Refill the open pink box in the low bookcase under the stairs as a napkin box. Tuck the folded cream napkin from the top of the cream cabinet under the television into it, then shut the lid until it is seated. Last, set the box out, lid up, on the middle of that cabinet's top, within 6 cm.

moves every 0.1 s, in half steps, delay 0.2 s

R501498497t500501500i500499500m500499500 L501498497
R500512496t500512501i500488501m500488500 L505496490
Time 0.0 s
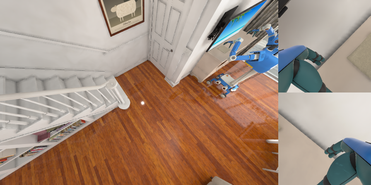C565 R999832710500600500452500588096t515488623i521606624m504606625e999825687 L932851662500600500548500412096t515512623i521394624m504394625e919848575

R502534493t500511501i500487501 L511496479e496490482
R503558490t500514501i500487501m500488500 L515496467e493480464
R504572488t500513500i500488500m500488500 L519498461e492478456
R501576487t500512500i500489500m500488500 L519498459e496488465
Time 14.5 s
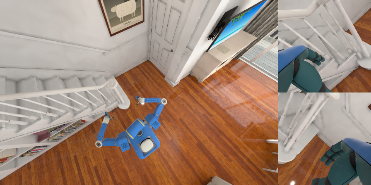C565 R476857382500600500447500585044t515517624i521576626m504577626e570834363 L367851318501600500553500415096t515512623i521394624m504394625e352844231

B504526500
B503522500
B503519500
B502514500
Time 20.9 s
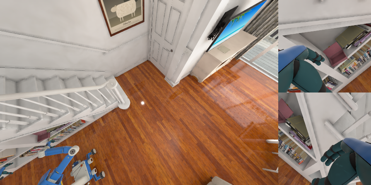C565 R183857226500600500445500583044t515517624i521576626m504577626e278834209 L075851159501600500555500417096t515512623i521394624m504394625e063844073

B501510500
B501505500
hold
hold
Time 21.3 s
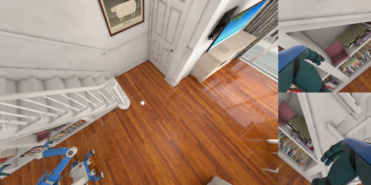C565 R180857224500600500445500583044t515517624i521576626m504577626e274834207 L072851157501600500555500417096t515512623i521394624m504394625e060844070

hold
hold
hold
hold
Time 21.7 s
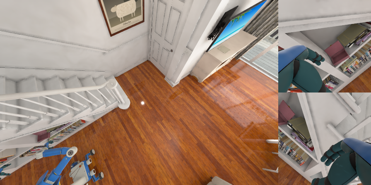C565 R180857224500600500445500583044t515517624i521576626m504577626e274834207 L073851158500600500555500417096t515512623i521394624m504394625e060844070

R499498496498500501500
R497500493495502504500
R490504485488504509500e498500501
R482508475480504514500e502502499
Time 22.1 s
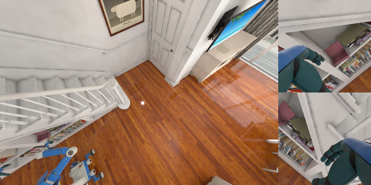C565 R180857224499600498445501584044t515517624i521576626m504577626e274834208 L073851158500600500555500417096t515512623i521394624m504394625e059844070

R475510467471506519500e497502499
R467512459462510523500e500506500
R459508449453516528500e500502500
R457504441443520530500e500506500
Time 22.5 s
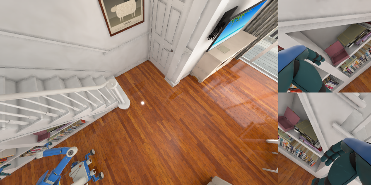C565 R174859217487597480448511585044t515517624i521576626m504577626e274835207 L073851158500600500555500417096t515512623i521394624m504394625e060844070

R453494437433524532500e502504499
R449488434423530533500e504508499
R448474436414538532500e499506498
R448462442402544530500e499508498
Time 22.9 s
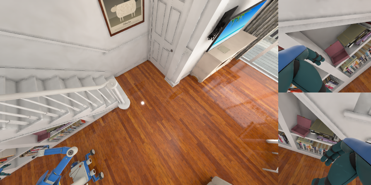C565 R163858203462574445457539582044t515517624i521576626m504577626e274835207 L073851158500600500555500417096t515512623i521394624m504394625e060845070

R448450453390548526500e499506498
R451444471382552523500e501510497
R451434495372556518500e506506498
R456436519364560513500e506508498
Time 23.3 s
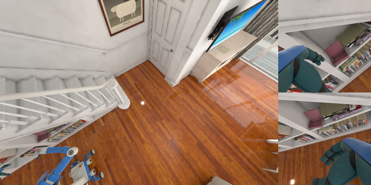C565 R151847193431515429469582548044t515517624i521576626m504577626e274837207 L073850158500600500555500417096t515512623i521394624m504394625e060844070

R461440544356562509500e499510498
R468452568351560507500e497512499
R473468583346560506500
R478484589346558506500
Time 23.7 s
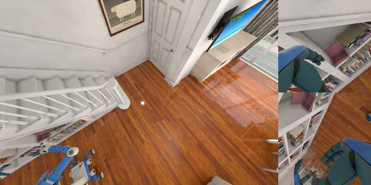C565 R142834203411460479467590470044t515517624i521576626m504577626e275838207 L073851158500600500555500417096t515512623i521394624m504394625e060844070

R483500585352554509500
R488518577359552512500
R494536564366550512500
R501552555370550512500e486514507
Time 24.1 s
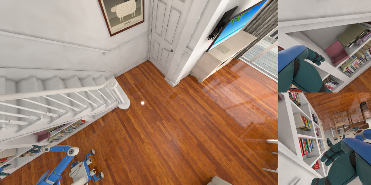C565 R138834224419474553441526423044t515517624i521576626m504577626e273841207 L073851158500600500555500417096t515512623i521394624m504394625e060844070

R508566544376550512500e484512508
R515576535381552513500e484512508
R522586524388552510500e486512507
R528590511397552509500e483512506
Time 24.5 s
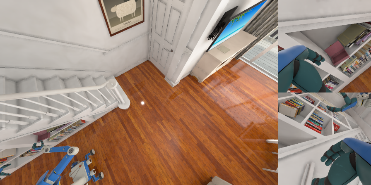C565 R140849234443529577419462455044t515517624i521576626m504577626e270844209 L073851158500600500555500417096t515512623i521394624m504394625e060844070

R532590501408552507500e485512506
R537588490416552504500e485510506
R539582483424552503500e485510506
R541574478434550501500e487506505
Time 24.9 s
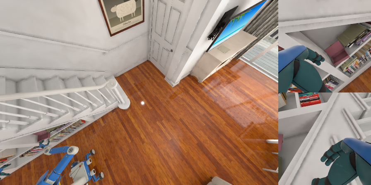C565 R147870235466574558417448518044t515517624i521576626m504577626e268846210 L073851158500600500555500417096t515512623i521394624m504394625e060844070

R540566476444548498500e485506506
R540556474452544497500e487506505
R536546476462538495500e489508504
R532538477470532494500e491506504
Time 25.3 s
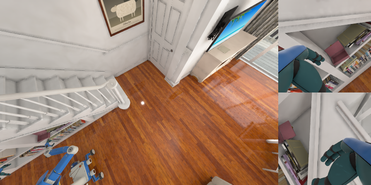C565 R155885229481593531430465563044t515517624i521576626m504577626e265848210 L073851158500600500555500417096t515512623i521394624m504394625e060844070

R527528481476526494500e491504504
R522520483482520496500e493502503
R515512488489514498500
R508506493
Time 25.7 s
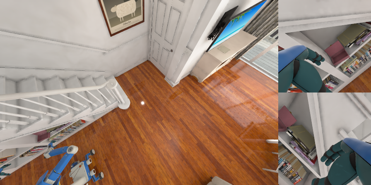C565 R161892225489598517443480580044t515517624i521576626m504577626e264848211 L073851158500600500555500417096t515512623i521394624m504394625e060844070

R503500497497502499500
hold
hold
hold
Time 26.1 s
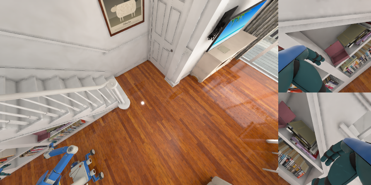C565 R162893224490599514446483582044t515517624i521576626m504577626e264849211 L073851158500600500555500417096t515512623i521394624m504394625e060845070

B501501500
B503507500
B506516500
B509526500
B513536500
